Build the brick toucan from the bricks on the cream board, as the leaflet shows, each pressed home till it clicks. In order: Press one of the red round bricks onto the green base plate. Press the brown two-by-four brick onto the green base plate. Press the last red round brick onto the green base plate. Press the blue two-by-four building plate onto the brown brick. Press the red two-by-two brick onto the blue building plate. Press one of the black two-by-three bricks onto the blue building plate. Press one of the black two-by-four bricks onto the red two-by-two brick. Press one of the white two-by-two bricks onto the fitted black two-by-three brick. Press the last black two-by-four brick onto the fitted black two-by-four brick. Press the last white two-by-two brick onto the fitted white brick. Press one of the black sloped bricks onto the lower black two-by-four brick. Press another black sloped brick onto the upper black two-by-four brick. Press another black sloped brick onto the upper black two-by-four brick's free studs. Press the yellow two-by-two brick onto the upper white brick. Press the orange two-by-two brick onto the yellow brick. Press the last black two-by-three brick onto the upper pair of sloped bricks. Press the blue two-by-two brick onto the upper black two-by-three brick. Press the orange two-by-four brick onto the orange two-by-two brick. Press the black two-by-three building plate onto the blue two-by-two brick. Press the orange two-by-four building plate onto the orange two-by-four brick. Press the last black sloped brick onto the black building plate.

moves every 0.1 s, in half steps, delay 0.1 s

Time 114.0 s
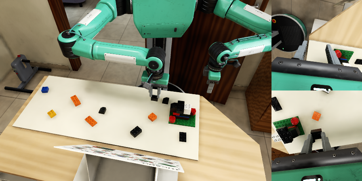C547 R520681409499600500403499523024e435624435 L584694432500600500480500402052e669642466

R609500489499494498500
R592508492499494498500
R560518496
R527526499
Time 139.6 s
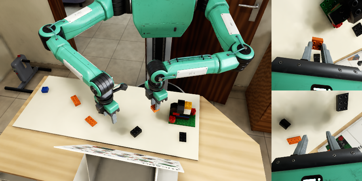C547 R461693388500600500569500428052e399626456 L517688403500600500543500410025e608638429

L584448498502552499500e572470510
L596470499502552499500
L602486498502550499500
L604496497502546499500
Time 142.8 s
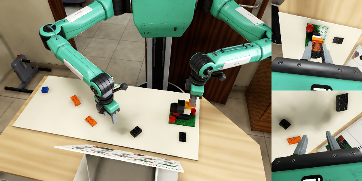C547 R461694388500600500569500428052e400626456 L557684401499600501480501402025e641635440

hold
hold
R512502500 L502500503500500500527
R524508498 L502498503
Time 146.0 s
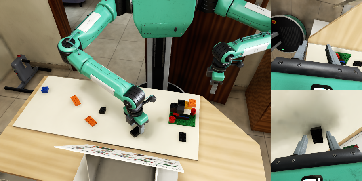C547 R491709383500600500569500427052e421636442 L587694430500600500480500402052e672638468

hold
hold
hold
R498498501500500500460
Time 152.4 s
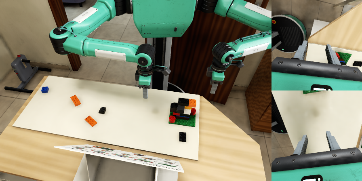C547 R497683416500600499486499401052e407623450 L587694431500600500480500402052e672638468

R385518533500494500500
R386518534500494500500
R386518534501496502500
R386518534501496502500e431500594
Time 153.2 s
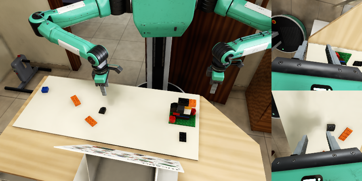C547 R446692431500600500494500400052e374625493 L587694431500600500480500402052e672638468

R388518533501494502500
R386518534499494503500
R388518533498496501500
R388516533500496500500
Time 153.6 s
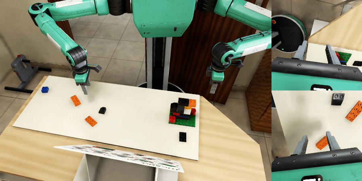C547 R421696438500600500498500400052e368624516 L587694431500600500480500402052e672638468

R388516533501496502500
R386518534501496502500
R387518532498494501500
R388518533
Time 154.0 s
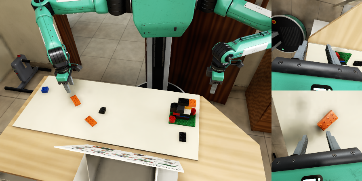C547 R396700445500600500501500400052e367622532 L587694431500600500480500402052e672638468

R388518533501496502500e501498543
R390518532501496502500e503500533
R399514529e501500527
R410512528498498501500e500498521
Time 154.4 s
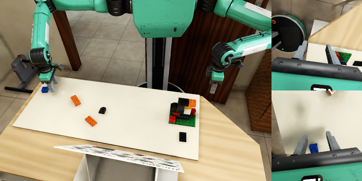C547 R371705452500600500504500400052e368622541 L587694430500600500480500402052e672638468

R432510522e500498512
R458506515501498502500e501498502
R481500506e499500498
Re496504497
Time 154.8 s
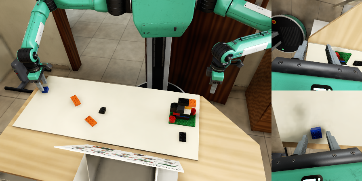C547 R357707456500600500506500400052e368621543 L587694431500600500480500402052e672638468

hold
hold
R502498503
hold
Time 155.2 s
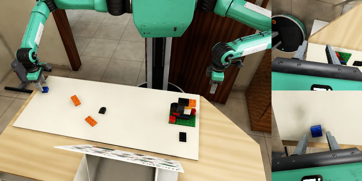C547 R357707456500600500506500400052e368622543 L587694431500600500480500402052e672638468

R504498503
R505498502
hold
hold
hold
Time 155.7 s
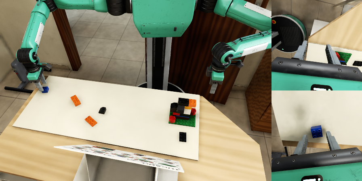C547 R358707456500600500506500400052e368622543 L587694430500600500480500402052e672638468

R504504503
R504510503
R505512502
R505510502
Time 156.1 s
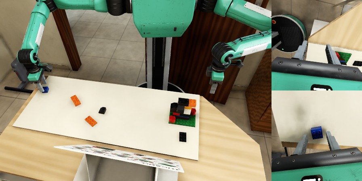C547 R358709456500600500506500400052e368622542 L587694430500600500480500402052e672638468

R503506501
hold
hold
hold
R502496503499500498460
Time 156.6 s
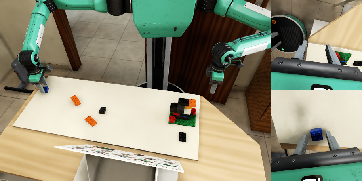C547 R358710456500600500506500400052e368622542 L587694430500600500480500402052e672638468

R502496503499500498460
R501496502498500501460
R503498501498500501469
R503498501500500500500
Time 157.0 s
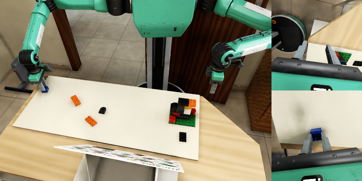C547 R358710456500600499506499400025e368622542 L587694431500600500480500402052e672638468

hold
hold
hold
R509484500
R520470495
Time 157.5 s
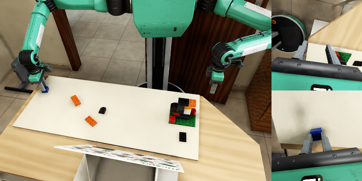C547 R358710456501600500506500400025e368622542 L587694430500600500480500402052e672638468

R547464490
R575464483500502500500
R598468474500504500500
R610470470500504500500
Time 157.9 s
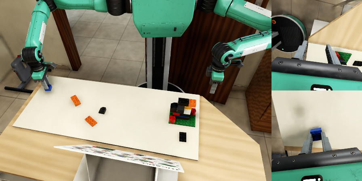C547 R371703452500600499504499400025e368621541 L587694431500600500480500402052e672638468

R612474471502504499500
R614478470502504499500
R613478468500504500500
R614478470500504500500
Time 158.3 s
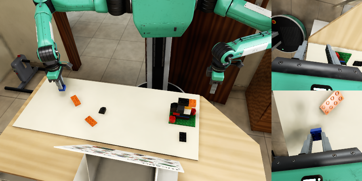C547 R395698445500600500501500400025e367623530 L587694430500600500480500402052e672638468

R614478470499504498500
R614480470499504498500e506506414
R614478470500506500500e512502404
R614478470500506500500e517500401
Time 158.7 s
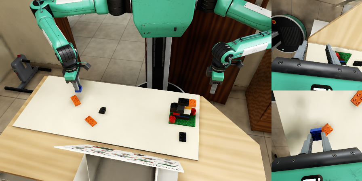C547 R420693438500600500498500400025e369624511 L587694430500600500480500402052e672638468

R614480470499504498500
R614480470499504498500
R612480471500506500500
R612478471500506500500e552498388 Le499498498
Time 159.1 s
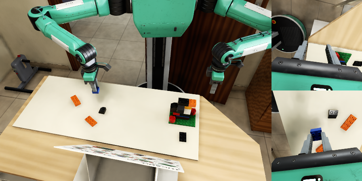C547 R445689431499600500494500400025e377625488 L587694430500600500480500402052e672638468

R614478470499506498500e557494394
R614478470499506498500e567494395
R611478469502504499500
R612480471502504499500
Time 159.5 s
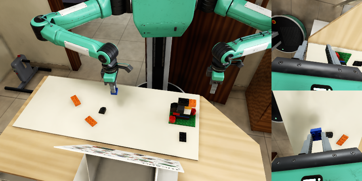C547 R470685424499600500489500401025e391624465 L587694431500600500480500402052e672638468

R612480471499504498500
R611480472497504499500
R611478469500506500500
R611478469500506500500e600488430
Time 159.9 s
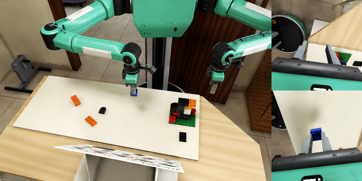C547 R492681418499600500487500401025e406623451 L587694430500600500480500402052e672637468

R612478471499504498500e602488440
R611480472499504498500e604490448 Le499502498
R611482472
R608482471499504498500
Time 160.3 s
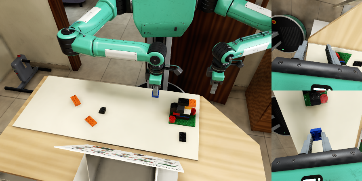C547 R520676410499600501482501402025e435620435 L587694431500600500480500402052e672637468

R600484473
R586492477
R557502484
R532510491
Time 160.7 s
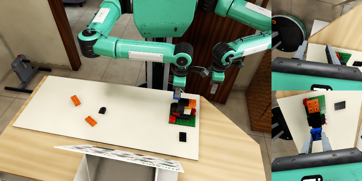C547 R541674404499600501481501402025e454620431 L588694430500600500480500402052e672637468

R510508497500502500500
R501502502
hold
hold
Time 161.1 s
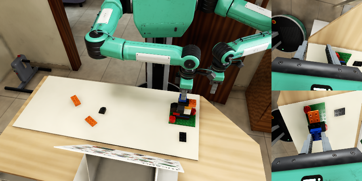C547 R544676403499600501480501402025e456620430 L587694430500600500480500402052e672637468

hold
hold
R494498501
R492498502
hold
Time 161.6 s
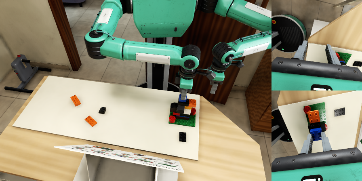C547 R544676403499600501480501402025e455620430 L587694430500600500480500402052e672637468

hold
hold
R497502502497500499500
R497506502
R499506503
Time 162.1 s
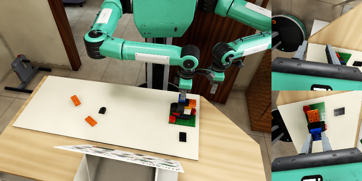C547 R543677403500600500480500402025e455621430 L587694430500600500480500402052e672637468

R501504502
R500504504
R497504506
R497514504
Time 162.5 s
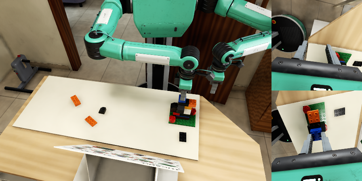C547 R544678403499600499480499402025e455621430 L587694431500600500480500402052e672637468

R498524501
R498524501
R498518501
R497512502
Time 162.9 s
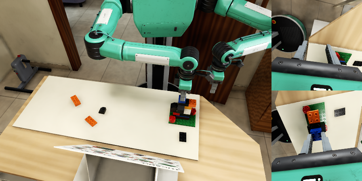C547 R544678403500600499480499402025e455622430 L587694431500600500480500402052e672637468

R497504502
R497502502
hold
hold
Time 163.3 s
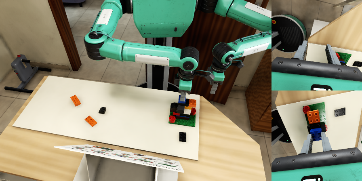C547 R544678403500600500480500402025e455622430 L587694430500600500480500402052e672637468

R497502504500500500527
hold
hold
hold
R495490503
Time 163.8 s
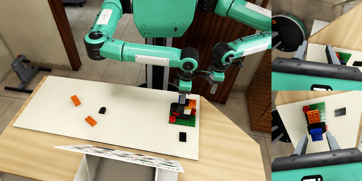C547 R544679403500600500480500402052e455622430 L587694430500600500480500402052e672637468

R487480505
R462480510500502500500
R431492516500506500500
R405504524500510500500
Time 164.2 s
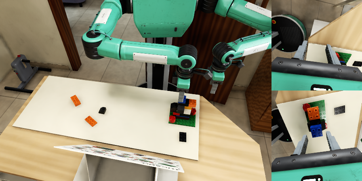C547 R538676404500600500479500402052e447621432 L588694430500600500480500402052e672637468

R389514528500514500500
R386520530500516500500
R386524530501518502500
R386526530501518502500
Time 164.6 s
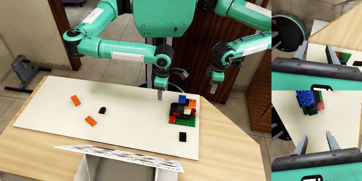C547 R514680410500600499468499405052e423623440 L587694430500600500480500402052e672637468

R387526527500518500500e402508558
R387526527500520500500e407508564
R385526528500520500500e411510571 Le496504497
R386526530500520500500e418508574
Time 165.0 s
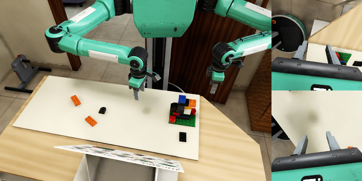C547 R489686416500600499455499411052e402625454 L587693430500600500480500402052e672637468

R388526529501522502500e422510581 Le498504497
R389524528500522500500e430508583
R388526529500520500500
R386528530500520500500
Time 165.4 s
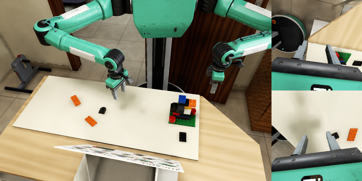C547 R464692422500600499441499419052e384627474 L587694430500600500480500402052e672638468

R387524527500520500500
R388526529501520502500
R389526528501520502500e462492588
R388526529500518500500
